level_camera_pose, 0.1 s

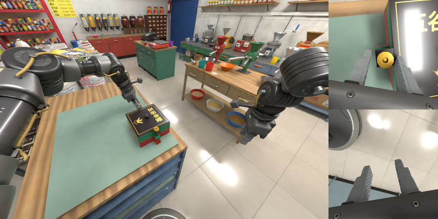R 326 380 263, 0 100 0, 43 0 90, 39. L -167 436 543, 31 95 7, 24 -1 -97, 39. Base. Camera 572, 0 66 75, 100 0 0
R581595316500600500543500590039 L458609386531595507524499403039 B500500500

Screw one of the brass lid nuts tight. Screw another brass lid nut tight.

R575595317500600500510500600039 L459609386509599506561500420039
